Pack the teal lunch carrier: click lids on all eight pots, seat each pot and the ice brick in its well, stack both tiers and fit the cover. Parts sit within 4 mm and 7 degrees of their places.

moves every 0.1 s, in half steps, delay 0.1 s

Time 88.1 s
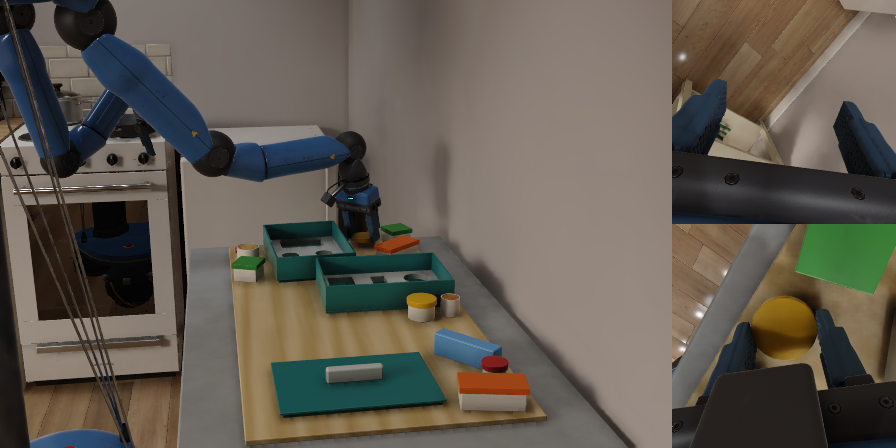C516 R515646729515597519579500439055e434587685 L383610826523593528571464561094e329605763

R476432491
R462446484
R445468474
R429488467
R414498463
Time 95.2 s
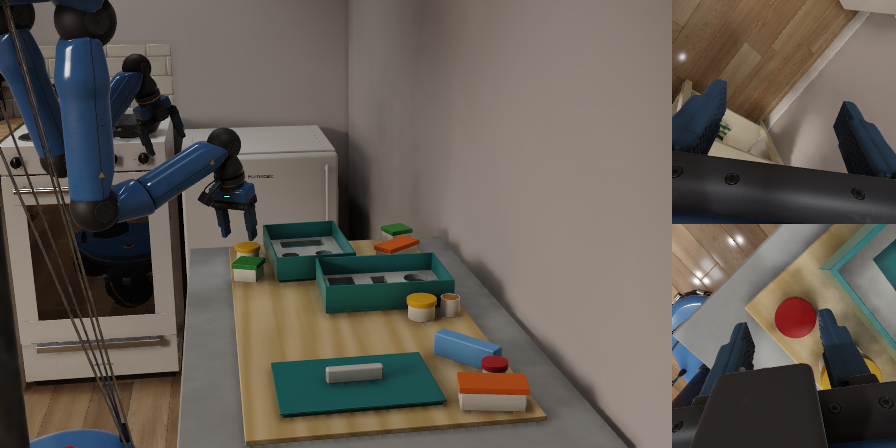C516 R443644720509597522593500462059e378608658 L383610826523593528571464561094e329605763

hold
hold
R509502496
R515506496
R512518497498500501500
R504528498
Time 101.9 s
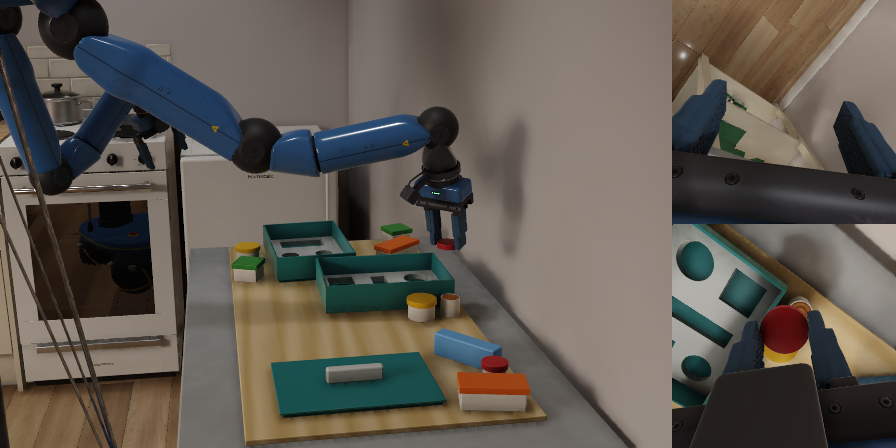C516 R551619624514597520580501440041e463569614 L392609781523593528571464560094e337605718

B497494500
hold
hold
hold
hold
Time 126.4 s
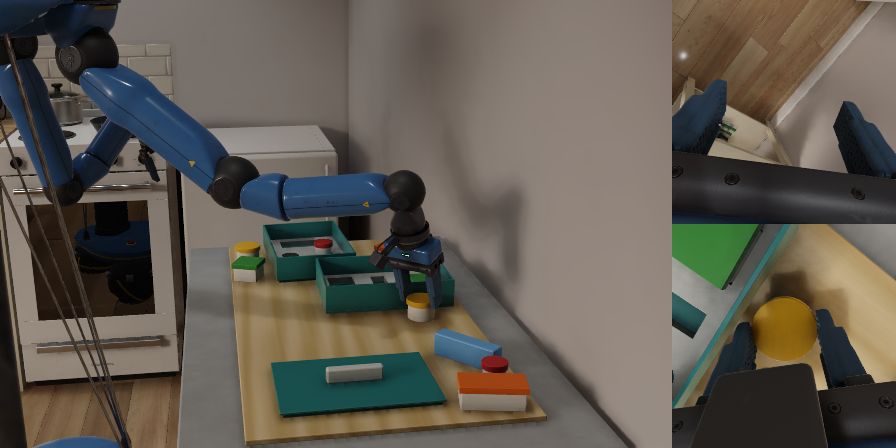C516 R538644618518596523580500440054e451589628 L387626816524593527572464560094e332621753

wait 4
R500484500
R500466500
R500442500
R500422504
R501418517
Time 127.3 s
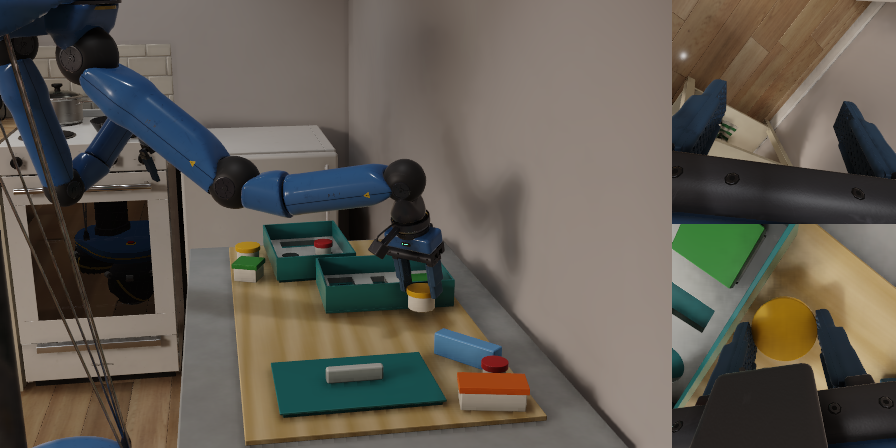C516 R538637618518596523580500440054e451588628 L387626816523593527572464560094e332621753

R502428534
R506454554
R509478572
R509494587
R510502594
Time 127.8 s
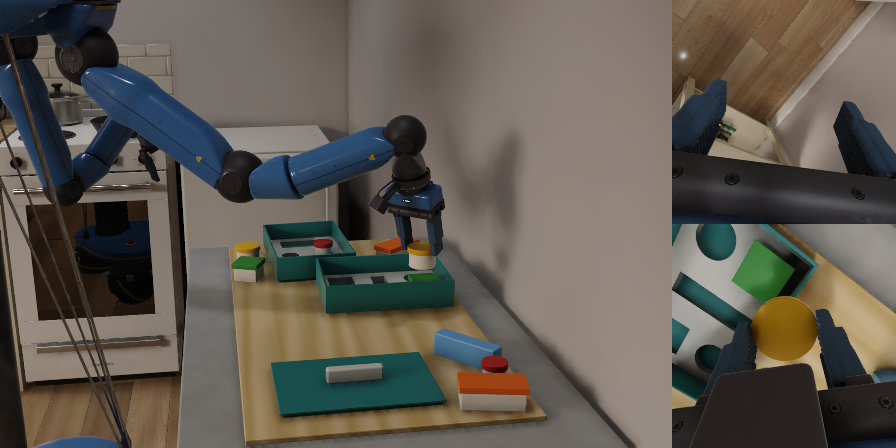C516 R539621629518596523580500440054e454587633 L387626816523593527572464560094e332621753

R508516579
R505528557
R503532532
R500528511
R499514503
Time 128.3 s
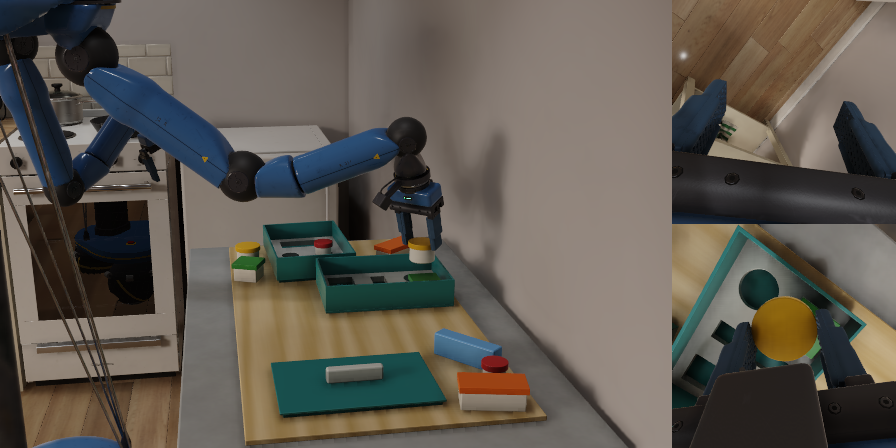C516 R541627648517596523580500440054e453589643 L387626817523593527572464560094e332621753

hold
hold
hold
R497500514
R495504528
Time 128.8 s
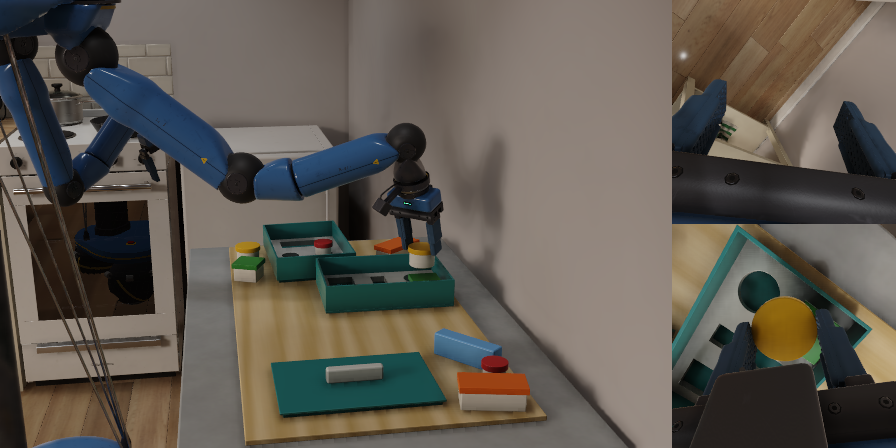C516 R541628649518596523580500440054e453590643 L387626816523593527572464560094e332621753

R494516542
R494530546502500499500
R495540533
R497542514
R500534504
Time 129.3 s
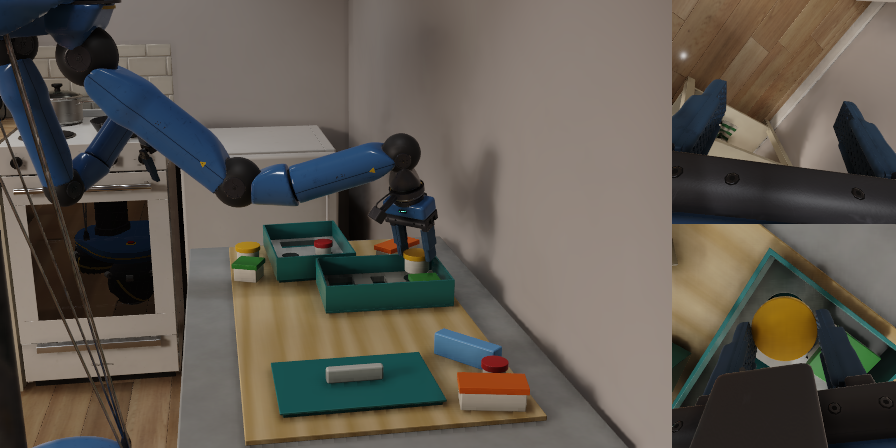C516 R540636658518596524580500440054e451593647 L387626817523593527572464560094e332621753

R498524501
R497520499
R500518500500500500511
R500506500
hold
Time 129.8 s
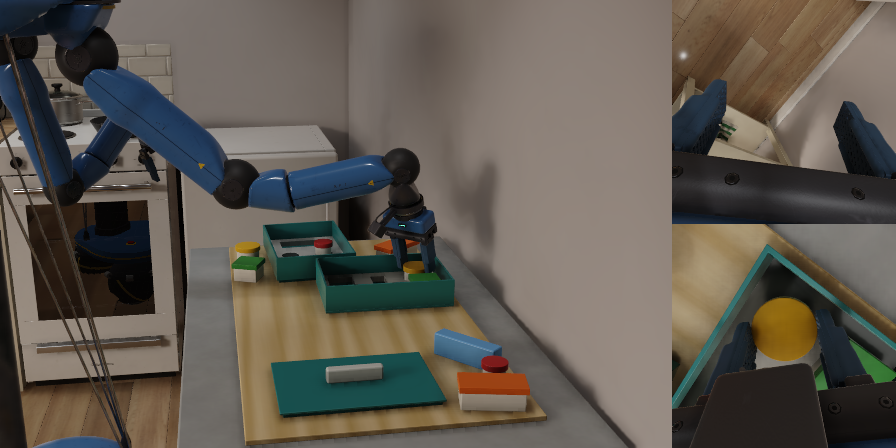C516 R540642659518595524580500440054e450594648 L387625816524593527572464560094e332621753

R500500500
hold
hold
hold
hold
hold
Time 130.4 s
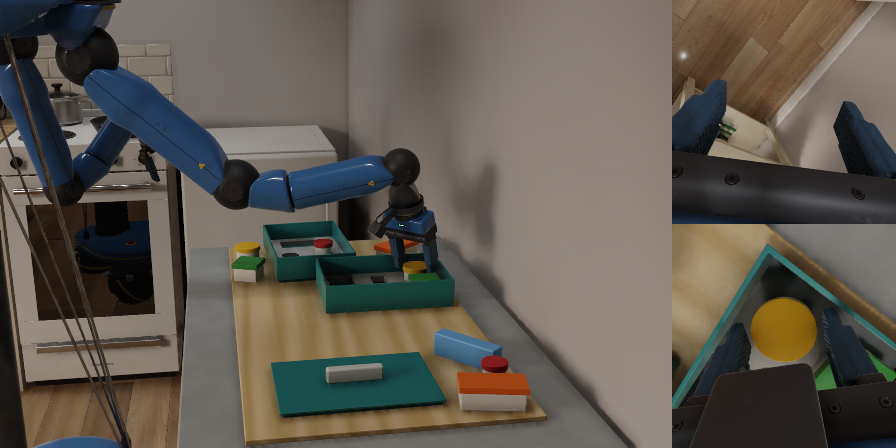C516 R539642659518596524580500440065e450594648 L387626816523593527572464560094e332621753

hold
R500486500
R498472501
R499462507500502500500
R497460519500504500505
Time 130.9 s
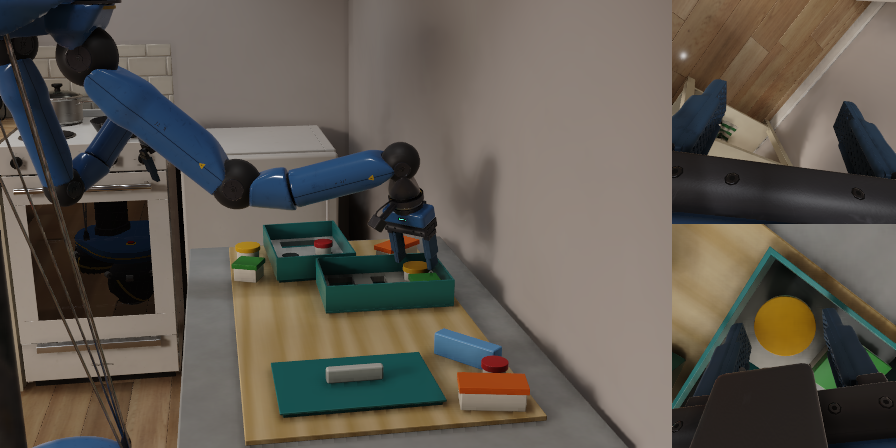C516 R539638659518596524580500440065e450594648 L387626816523593527572464560094e332621753

R493468544500504500500
R488478568500504500500
R485488587500506500500
R483496597500508500500
R483500601500508500500
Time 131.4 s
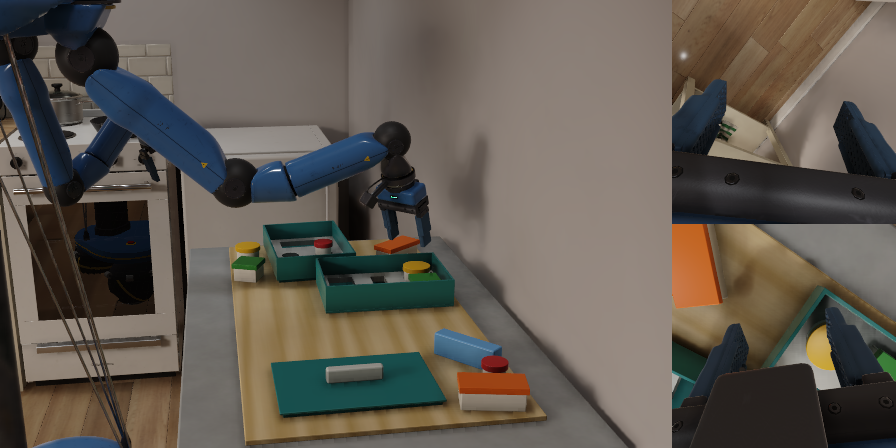C516 R537632676519596523576500436070e449595655 L387626816523593527572464560094e332621753

R485504598500506500500
R487512586500504500500
R489516570500504500500
R493520544500504500500
R496520521
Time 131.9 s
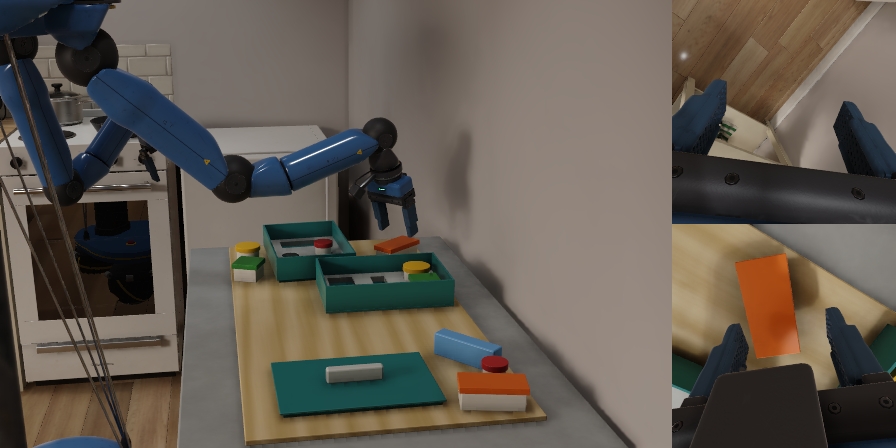C516 R533635700520596521573500431070e446596666 L387626816523593527572464560094e332621753

R498512505
hold
hold
hold
R499504507501502502500
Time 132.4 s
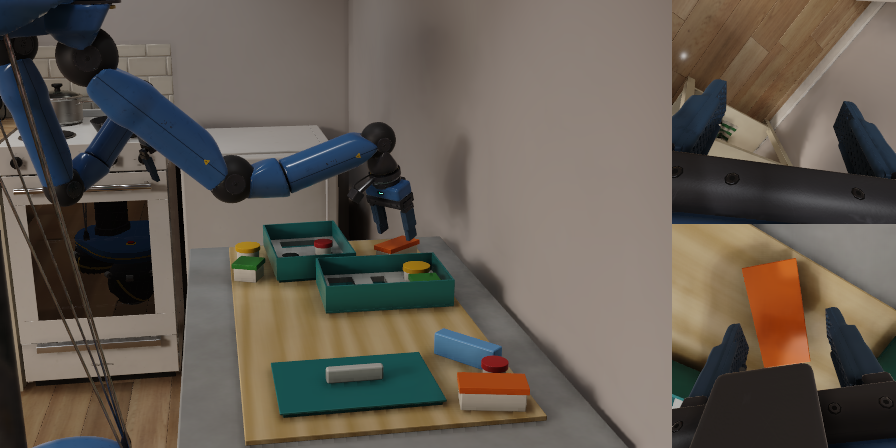C516 R533637701520596521572500431070e445596668 L387626816523593527572464560094e332621753

R499510513
R500520511
R500526504
R500522500
R500514500499500498460
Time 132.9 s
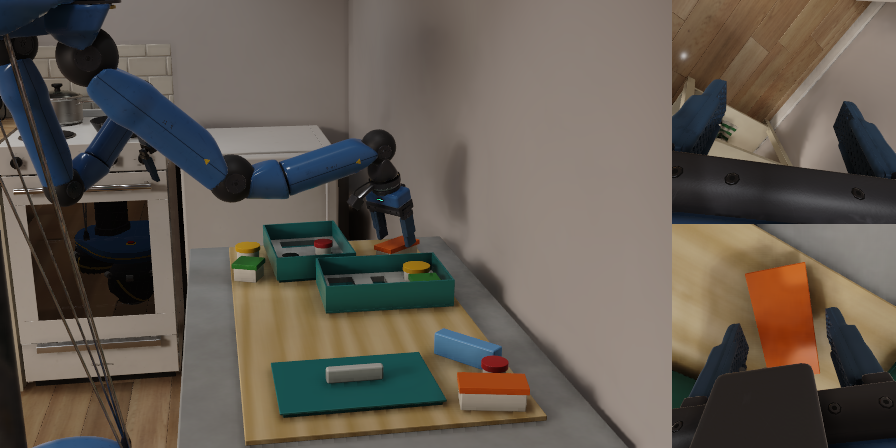C516 R533642703520596521572501430070e445596668 L387626816523593527572464560094e332621753

R499508498500500500460
R499506498500500500460
R500502500
R498502501500500500460
R500500500500500500490
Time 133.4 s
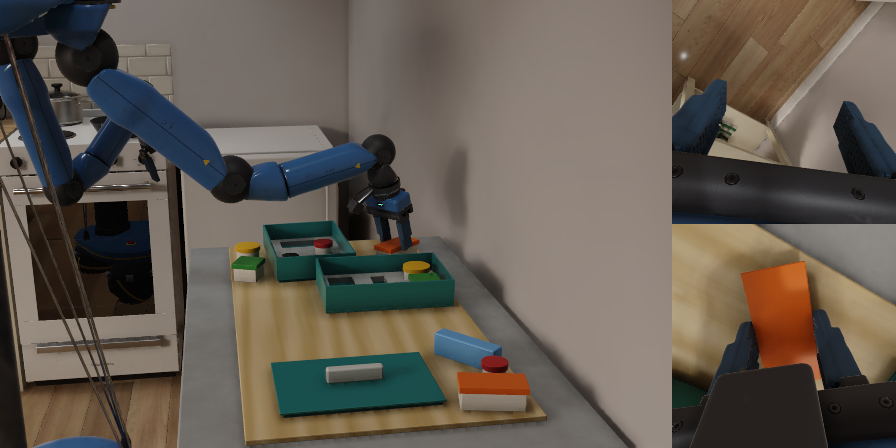C516 R533644703520596521572500430049e445597668 L387626816524593527572464560094e332621753

R500500500500500500490
R500500500500500500490
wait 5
R500486500500502500500
R498470501502504499500
R490448502502510499500
R474432505502518499500
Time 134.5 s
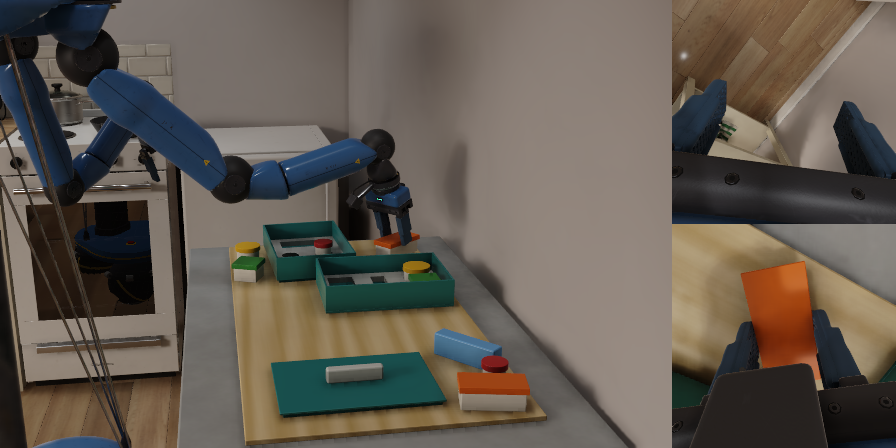C516 R532640703521596521570501429049e445597668 L387626816523593527572464560094e332621753

R450430511502524499500
R428438516502526499500
R413454520502526499500
R405470521502528499500
R401482523502528499500
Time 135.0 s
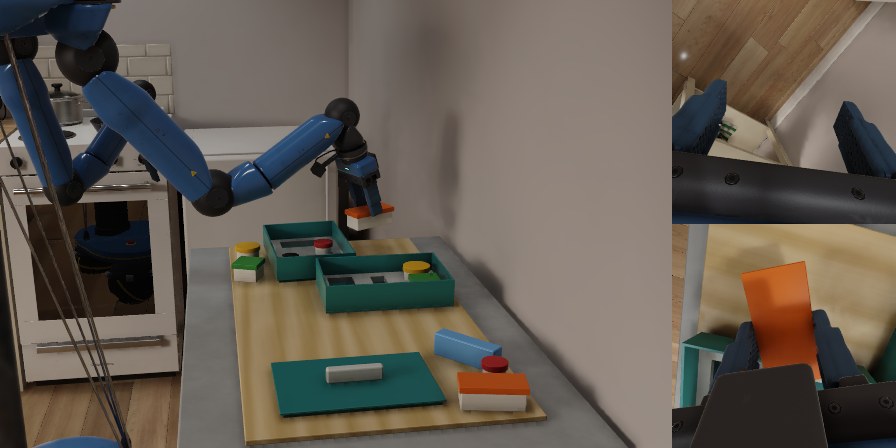C516 R515624707527595517551501414049e435604670 L387626816523593527572464560094e332621753

R399490524502528499500
R398496522504526498500
R402504520505526496500
R418518518502524499500
R438528513499518503500
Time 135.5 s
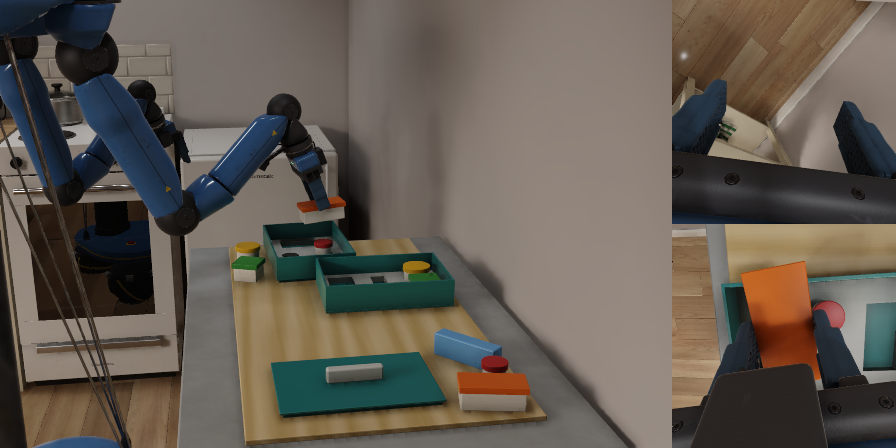C516 R488623713533594512528502404049e416615671 L387626816523593527572464560094e332621753

R465530509499514503500
R485526504501510502500
R494514501
hold
R500498500
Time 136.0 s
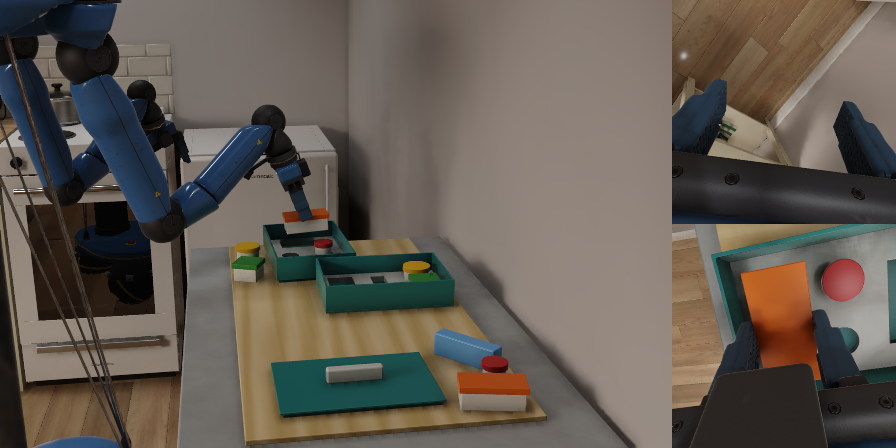C516 R481630715533594508518503402049e408618670 L387626816523593527572464560094e332621753

hold
R498498501
R494502507498500501500
R488508514497500503500
R487522516495500504500
R490534513496500506500
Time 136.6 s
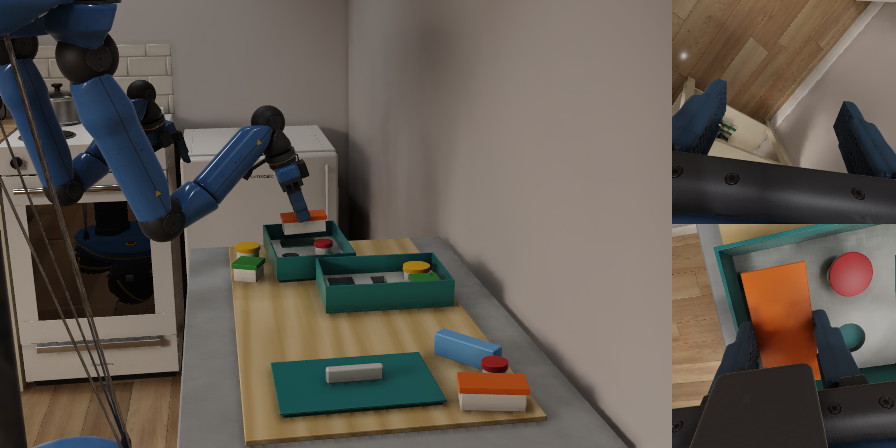C516 R479631717531595507518501402049e408618670 L387626816523593527572464560094e332621753

R494536507
R498532501
R499524498
R497518499
R498516501
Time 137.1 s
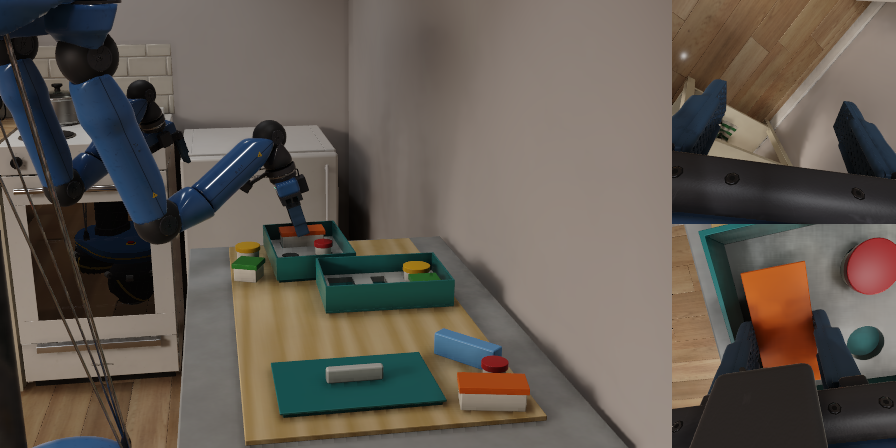C516 R479640718529596506518500402049e406619669 L387626816523593527572464560094e332621753

R500514500498500501510
R500504500
R500500500
hold
R500498500
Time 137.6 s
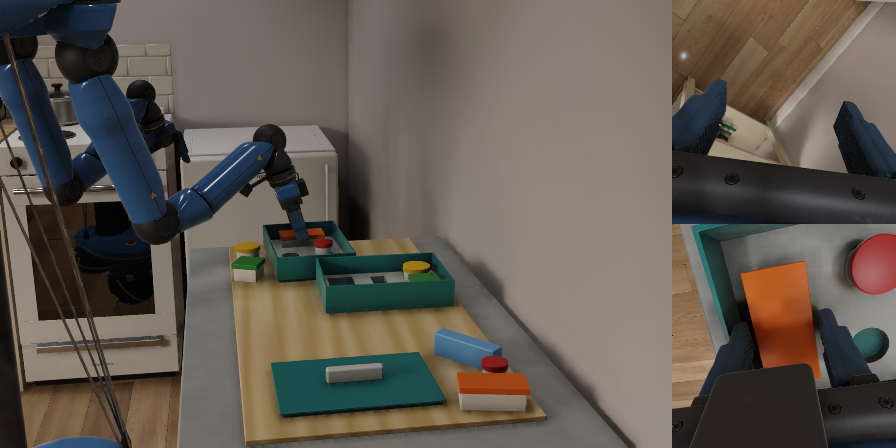C516 R479642718528596505518500402059e406619669 L387626816524593527572464560094e332621753

hold
hold
hold
hold
R500486500
R501472497
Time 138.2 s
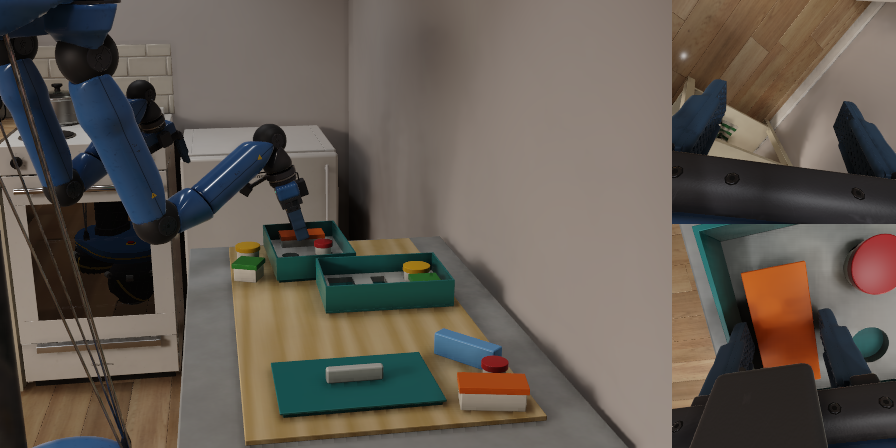C516 R478642718528596505518500402059e406619669 L387626816524593527572464560094e332621753

R503460497
R507456491500500500489
R519464472
R535476455
R548484436500502500500
